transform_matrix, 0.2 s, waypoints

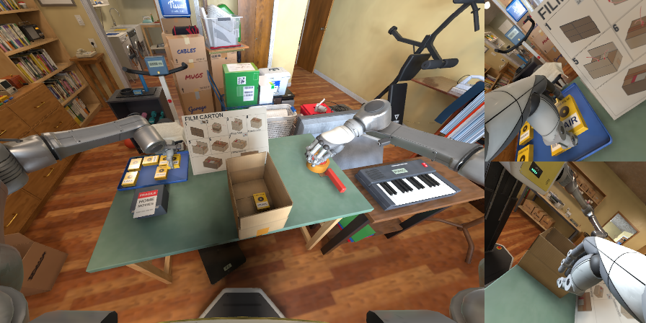R 555 -274 1032, -3 30 -95, -30 91 30, 10, tips 16 37 134, 25 63 135, 6 64 135, -11 64 131. L 693 332 905, -1 3 -100, -98 -18 0, 51, tips 11 -5 134, 17 -96 135, 7 -49 68, -11 -46 60. Base. Head 0 46. Camera 137 0 1467, 70 0 -72, 0 -100 0
right matrix: -0.954 -0.300 -0.030 0.555 -0.294 0.907 0.301 -0.274 -0.063 0.296 -0.953 1.032; gripper: 0.010; thumb: 0.016 0.037 0.134; index: 0.025 0.063 0.135; middle: 0.006 0.064 0.135; ring: -0.011 0.064 0.131
left matrix: 0.180 -0.984 -0.007 0.693 -0.983 -0.180 0.029 0.332 -0.030 0.002 -1.000 0.905; gripper: 0.051; thumb: 0.011 -0.005 0.134; index: 0.017 -0.096 0.135; middle: 0.007 -0.049 0.068; ring: -0.011 -0.046 0.060
base: 0.000 0.000 0.000
head: -0.001 0.798

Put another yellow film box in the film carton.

right matrix: -0.954 -0.300 -0.029 0.555 -0.294 0.907 0.302 -0.274 -0.064 0.296 -0.953 1.032; middle: 0.006 0.064 0.136; ring: -0.011 0.065 0.132
left matrix: 0.180 -0.984 -0.007 0.685 -0.983 -0.180 0.029 0.316 -0.030 0.002 -1.000 0.916; gripper: 0.036; thumb: 0.012 -0.021 0.134; index: 0.017 -0.082 0.135; middle: 0.007 -0.048 0.068
